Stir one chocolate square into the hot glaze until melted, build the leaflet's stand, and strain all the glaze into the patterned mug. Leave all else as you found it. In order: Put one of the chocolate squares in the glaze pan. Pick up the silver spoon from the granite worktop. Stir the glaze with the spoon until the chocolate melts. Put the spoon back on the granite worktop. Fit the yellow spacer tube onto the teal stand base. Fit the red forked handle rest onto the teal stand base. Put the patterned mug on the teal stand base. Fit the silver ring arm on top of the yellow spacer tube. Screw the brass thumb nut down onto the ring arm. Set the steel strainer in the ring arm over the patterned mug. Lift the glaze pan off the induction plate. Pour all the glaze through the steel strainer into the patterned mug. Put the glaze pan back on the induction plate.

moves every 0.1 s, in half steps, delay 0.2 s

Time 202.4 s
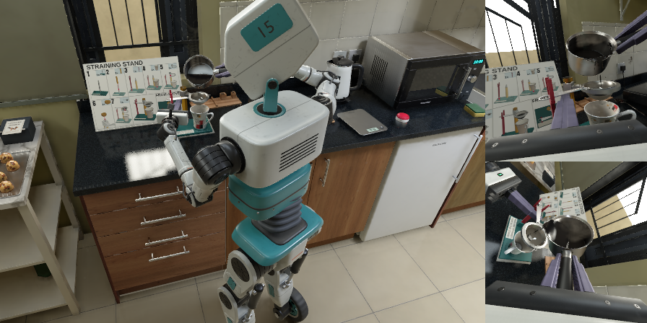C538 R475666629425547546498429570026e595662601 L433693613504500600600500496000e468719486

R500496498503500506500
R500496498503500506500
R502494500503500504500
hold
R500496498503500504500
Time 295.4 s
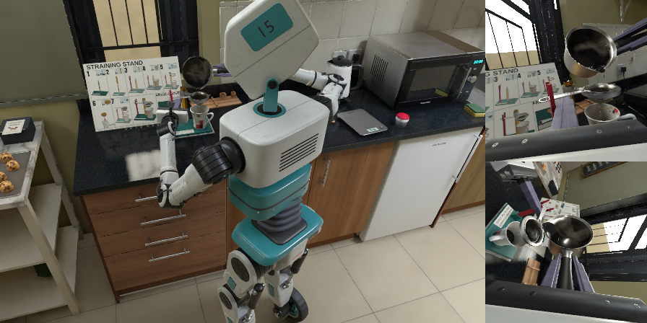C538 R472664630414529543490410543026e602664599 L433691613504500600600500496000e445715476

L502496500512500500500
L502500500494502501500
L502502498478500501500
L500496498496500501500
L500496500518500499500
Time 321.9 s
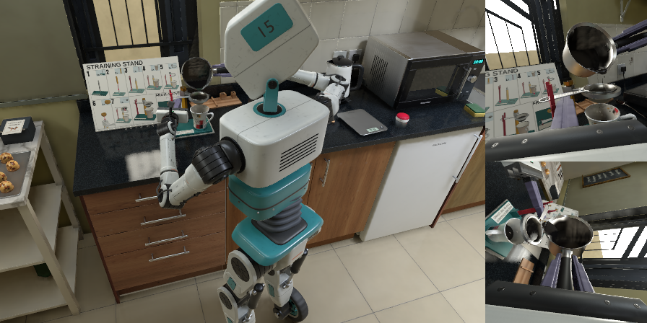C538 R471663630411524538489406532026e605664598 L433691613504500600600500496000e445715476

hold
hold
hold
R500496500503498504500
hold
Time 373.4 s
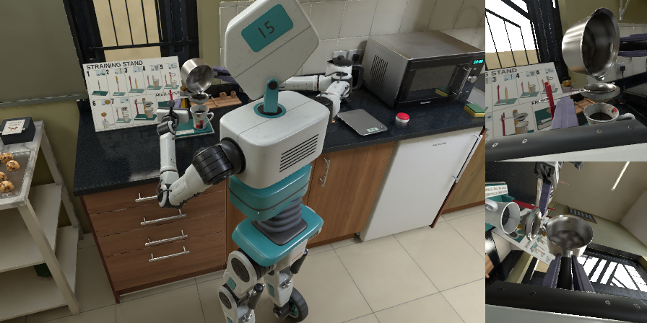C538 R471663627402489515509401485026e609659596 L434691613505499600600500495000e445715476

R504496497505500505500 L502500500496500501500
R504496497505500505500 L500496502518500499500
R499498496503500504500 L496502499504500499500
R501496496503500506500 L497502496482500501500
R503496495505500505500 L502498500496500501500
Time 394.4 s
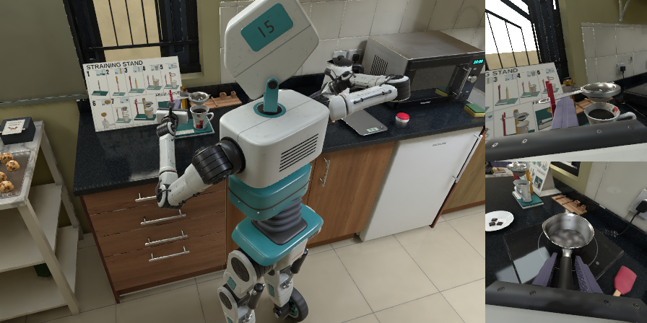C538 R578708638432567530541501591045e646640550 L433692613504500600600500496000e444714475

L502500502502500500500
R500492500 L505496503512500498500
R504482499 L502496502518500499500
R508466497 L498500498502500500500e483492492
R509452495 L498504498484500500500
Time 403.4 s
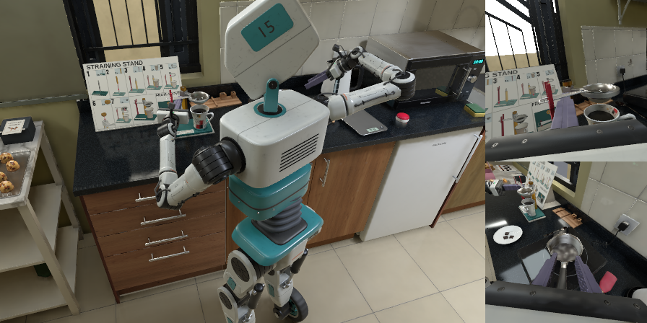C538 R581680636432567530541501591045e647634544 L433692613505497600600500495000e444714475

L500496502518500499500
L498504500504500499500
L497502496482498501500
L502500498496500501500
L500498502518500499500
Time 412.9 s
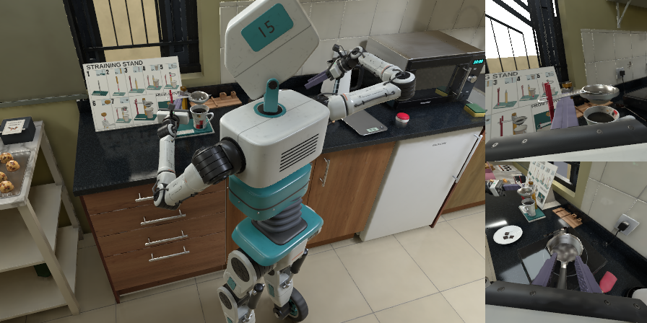C538 R581680636432567530541501591045e647634544 L434690613505490599600501495000e440712474

L502490500498500500500e498498502
L504496499488502500500e496496503
L500502498480500501500e503498506
L498506498474500502500
L500510498470500500500
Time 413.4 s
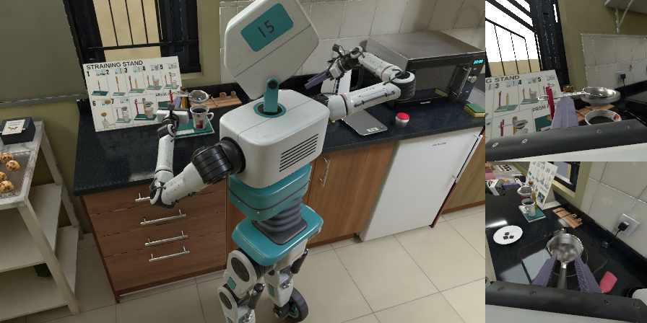C538 R581680636432567530541501591045e647634544 L433688613505492600600500495000e439711474

L497512496470498500500
L497512496482498501500
L500512500500500500500
L503508504518502499500
L503504504528500500500
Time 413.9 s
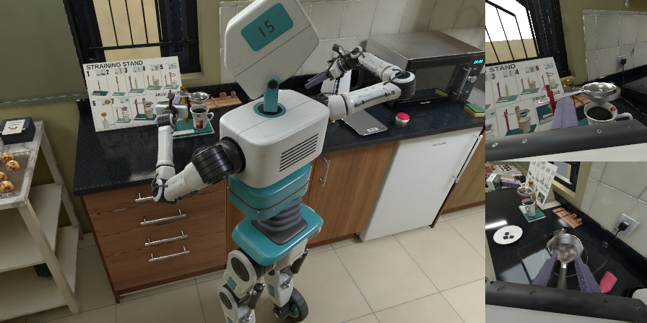C538 R581680636432567530541501591045e647634544 L433691613504514599600500496000e441711478

L500500502528500498500
hold
L498500498490500501500
L500504498480500501500
L500500500502500500500
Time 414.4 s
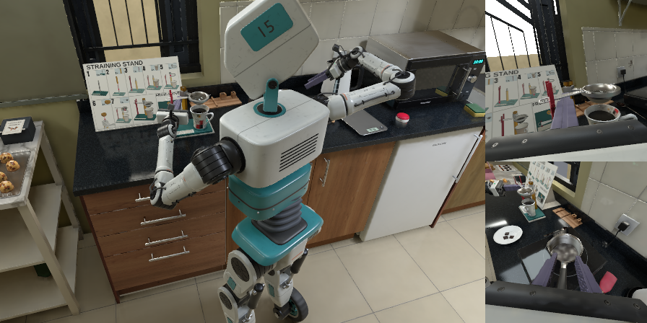C538 R581680636432567530541501591045e647634544 L433692613505497600600500495000e440712473

L500498502516500500500
L498502498498498500500
L500502498484500500500
L500498500502500500500
L498496502518500499500e493502491
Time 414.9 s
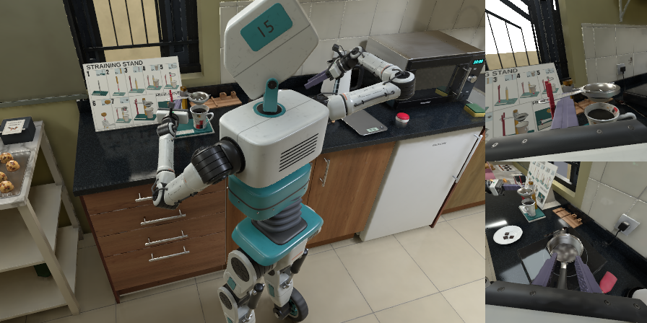C538 R581680636432567530541501591045e647634544 L433691613504501600600500496000e441713474

L496502501508500499500
L498502498492500501500
hold
hold
hold
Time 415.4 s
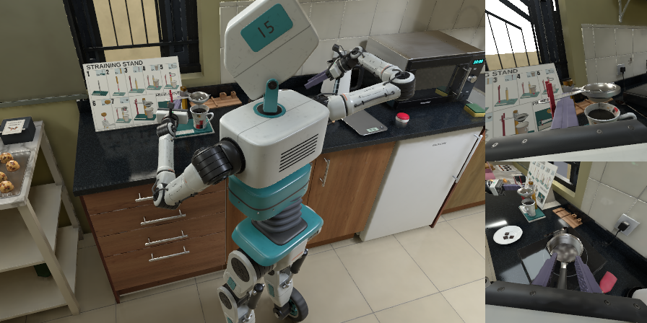C538 R581680636432567530541501591045e647634544 L433691613505500600600501495000e442713475

hold
hold
hold
L502494502508500499500
L504486501518500499500
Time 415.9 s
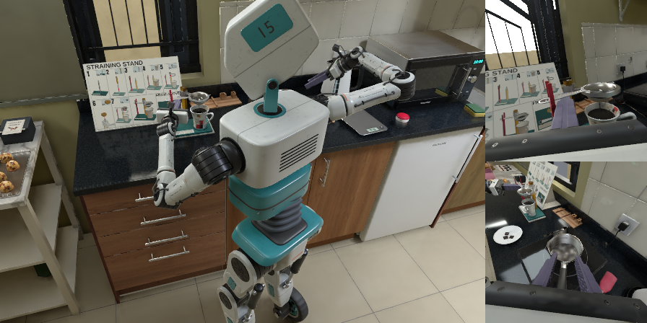C538 R581680636432567530541501591045e647634544 L433692613505500600600500495000e442713475

L504484501522502499500e470482488
L496490501516498500500e466476491
L492490499e477482495
L506486499498502500500e503500504
L506492499488504500500e536524513
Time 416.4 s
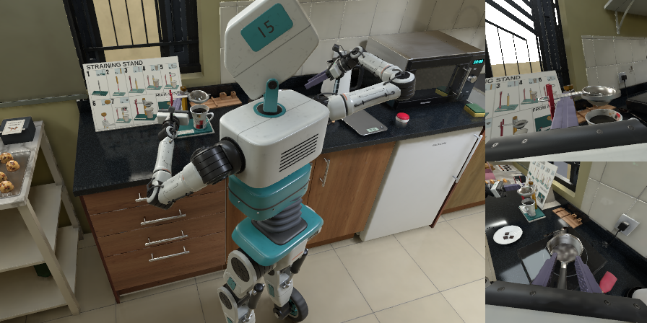C538 R581680636432567530541501591045e647634544 L433689614504487599600501496000e437710473

L500506498478500499500
L493510497472498500500
L495510497468498501500
L497512496472498502500
L498512498484500500500
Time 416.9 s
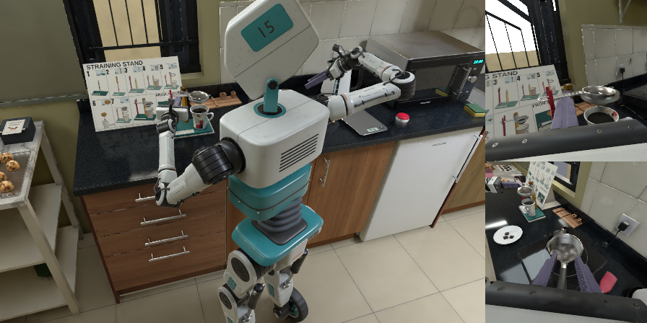C538 R581680636432567530541501591045e647634544 L433689613505504600600500495000e443713476

L500512502502500500500
L503510504520500499500
L503504504528500500500e513518480
L498498502526500500500
hold
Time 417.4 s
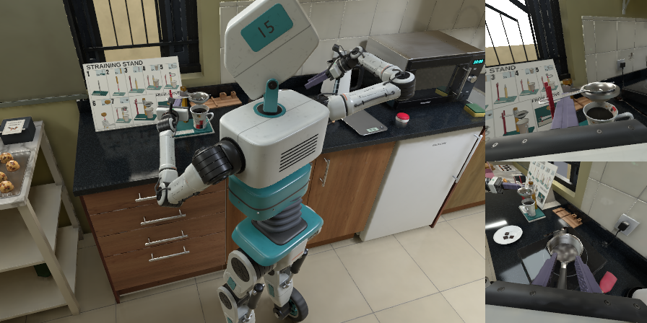C538 R581680636432567530541501591045e647634544 L433692613504505600600500496000e444713477

L498502498490500499500
L500502498482500501500
L500498500504500499500
L500498502516500500500
L498504498494500501500
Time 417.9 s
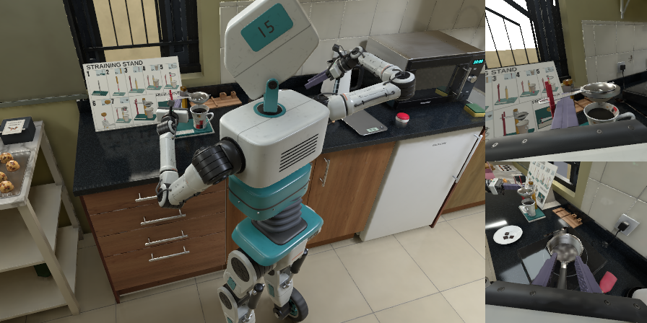C538 R581680636432567530541501591045e647634544 L434691613505500600600500495000e444714476

L500502498484500500500
L500496500504500499500
L500498502518500499500
L496502501506498499500
L500500498496500501500
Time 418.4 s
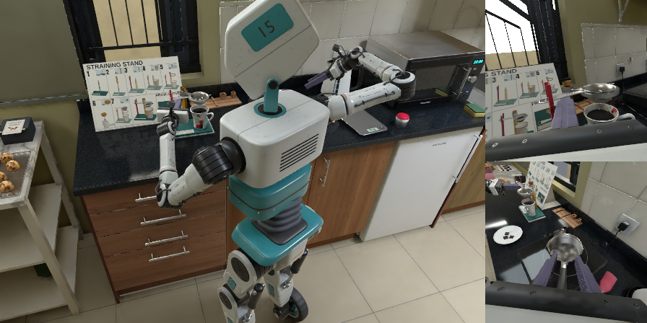C538 R581680636432567530541501591045e647634544 L433691613505498600600500495000e444714476

L502492500506500499500
L502486502520500499500e485494492
L498486502520500499500e483492492
L494488501e494496499
L500490500498500500500e502500502
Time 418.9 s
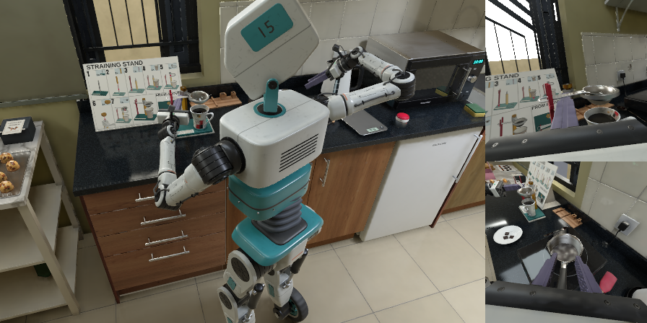C538 R581680636432567530541501591045e647634544 L433689614504487599600500496000e442713474

L504496497486500500500e498498502
L502502498478500501500
L498506498472500502500
L500510498466500501500
L497512496472498500500
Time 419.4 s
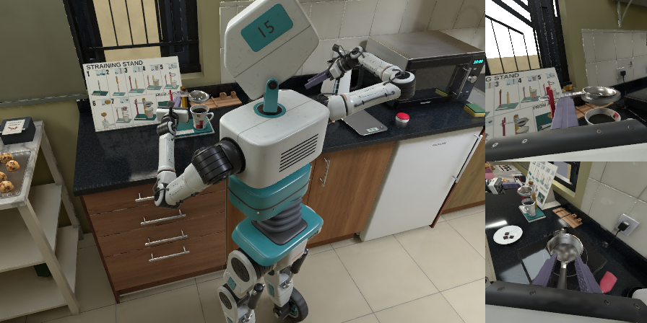C538 R581680636432567530541501591045e647634544 L433688613505498600600500495000e442713475

L497512496
L500512500506500499500
L503508504522502499500
L501502504530500500500
L498498502526500500500
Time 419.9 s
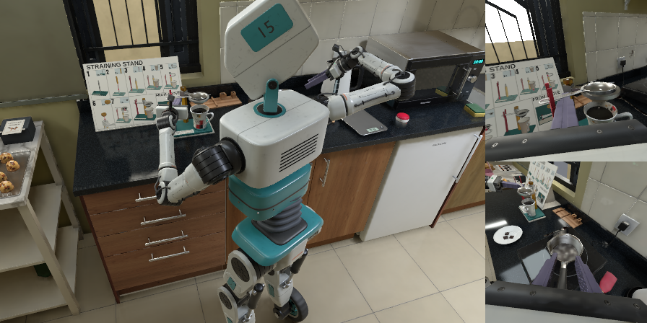C538 R581680636432567530541501591045e647634544 L433691613504509599600500496000e444713478

L500500500508500501500
L500502498484500500500
hold
L500496502510500501500
L498498502514500500500
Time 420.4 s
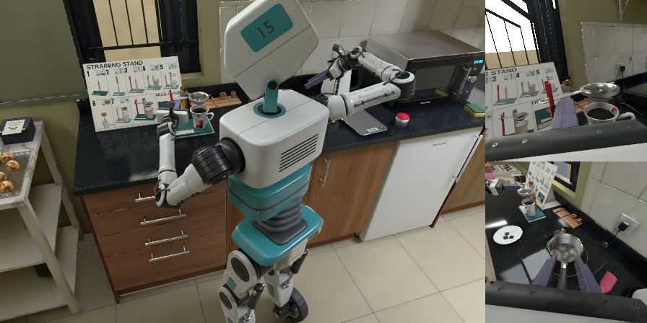C538 R581680636432567530541501591045e647634544 L433691613505502600600500495000e443714475

L495504497488498500500
L500502498486500500500
L500498502510500501500
L498498502518500499500
L496502499502498500500
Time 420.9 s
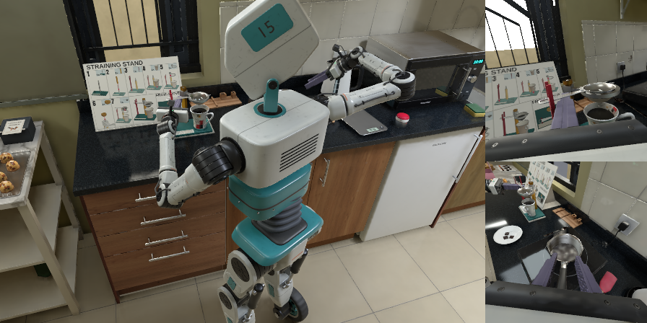C538 R581680636432567530541501591045e647634544 L434691613505502600600500495000e444714476

L500502498490500499500
hold
hold
hold
hold
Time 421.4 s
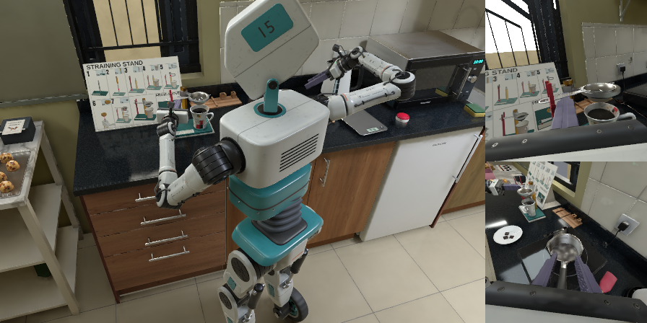C538 R581680636432567530541501591045e647634544 L433692613504500600600500496000e444714475

hold
hold
L502492502510500501500
L506484501520502501500
L500486500522500499500e474486488
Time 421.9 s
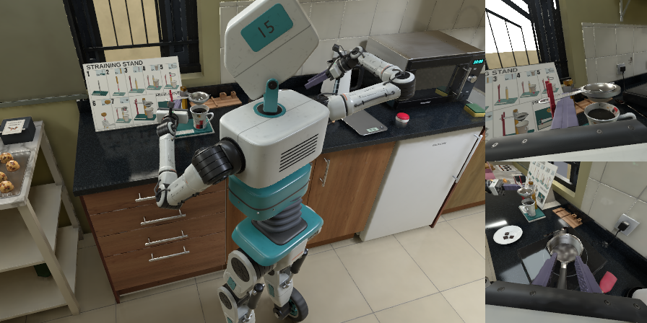C538 R581680636432567530541501591045e647634544 L433691613505497600600500495000e443714475

L494490501514498498500e485492494
L496490501e498498500
L504492499494502501500
L504498499484502500500e499496504
L498502498478498501500e507502509
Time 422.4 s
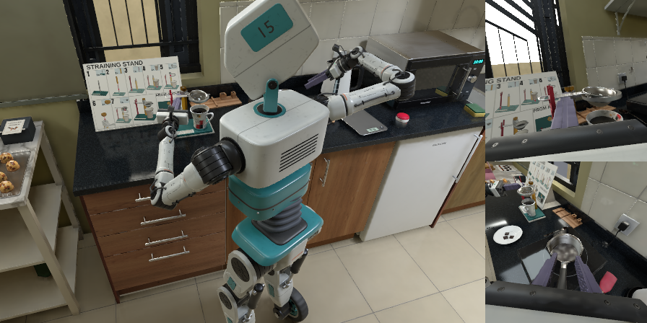C538 R581680636432567530541501591045e647634544 L433688614505487599600500495000e440712474

L498508498472498500500
L497512496466500501500
L497510496474500502500
L500512498
L502510502510500499500e517516493
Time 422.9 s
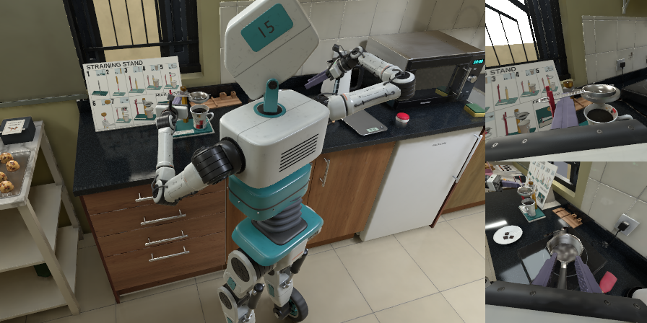C538 R581680636432567530541501591045e647634544 L433689613504512599600500496000e441711477

L503508504526500498500e520522483
L498502502530500500500e503512479
L498498500524500501500
L500500500502500500500
L500504498480500501500
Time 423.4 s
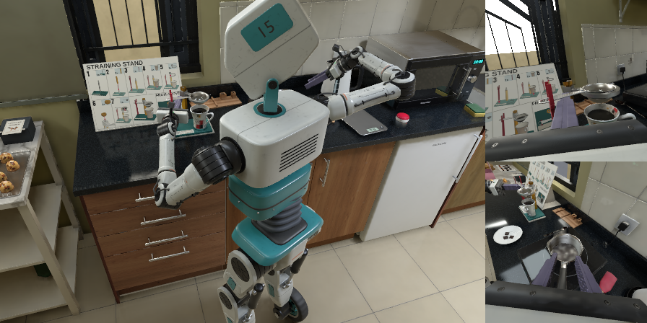C538 R581680636432567530541501591045e647634544 L433691613505497600600500495000e443713475

L500502500488500500500
L500496502514500500500
L498500500510500499500
L495504497486498500500
L502500500490500501500
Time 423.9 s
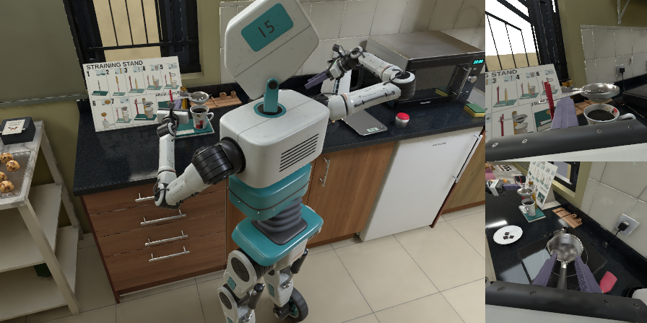C538 R581680636432567530541501591045e647634544 L433692613505498600600500495000e442713475

L502496502514500500500
L498500500
L496502499498498500500
L502496500498500500500
L504490501512502498500
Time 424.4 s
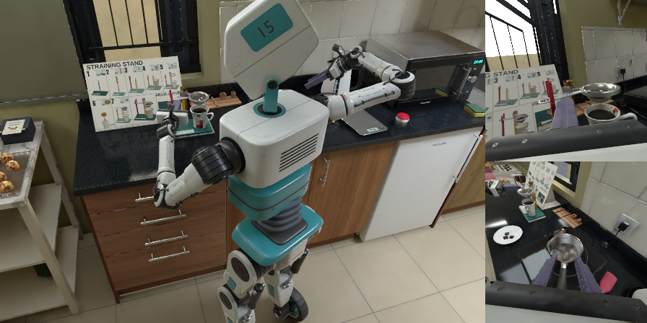C538 R581680636432567530541501591045e647634544 L433692613504498600600501496000e443714475

L502484502520502499500e477488491
L494488501516498500500e481490495
L494488501
L502490500498500500500
L504496499488502500500e498496502
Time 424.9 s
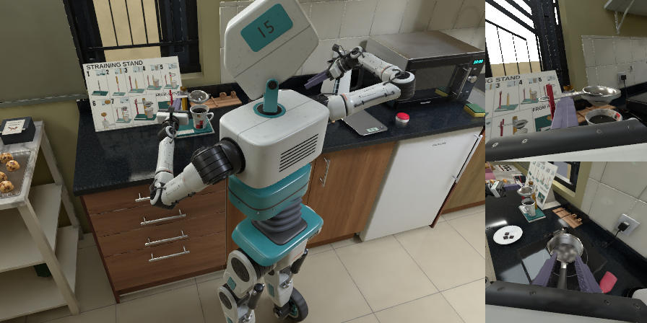C538 R581680636432567530541501591045e647634544 L433688614504487599600500496000e439712473

L502504498480500501500e501496504
L497504496476498501500
L498510498470500500500
L498512498470500500500
L497512496482498501500
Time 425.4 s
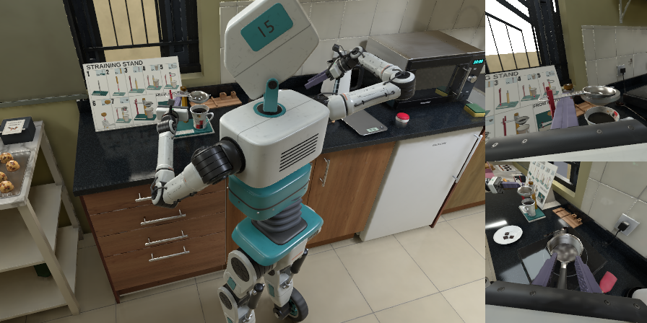C538 R581680636432567530541501591045e647634544 L433689613505506600600500495000e441711476

L500512500498500500500
L503508504518502499500
L503504504530500500500
L500500502528498498500
hold
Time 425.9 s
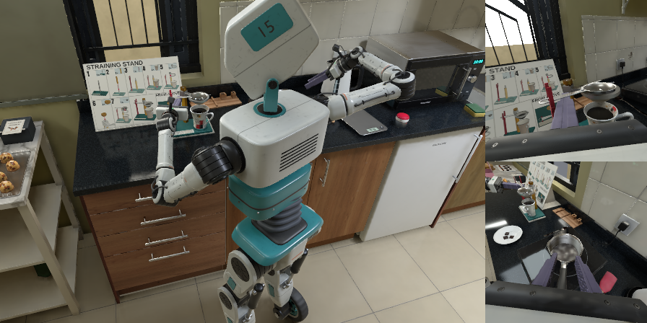C538 R581680636432567530541501591045e647634544 L433692613504502600600500496000e441712475

L500500498490502501500
L500504498480502501500
L500498500502500500500
L500496502518498499500
L498504498498500500500
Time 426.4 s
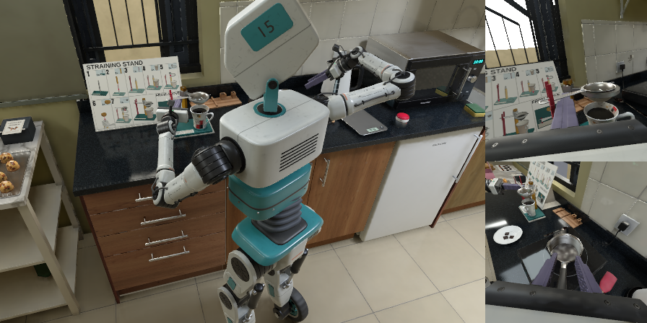C538 R581680636432567530541501591045e647634544 L433691613505503600600500495000e441712475

L498504498482500501500
L500498500502500500500
L500496502520500499500
L496502501508498499500
L498502498492498501500
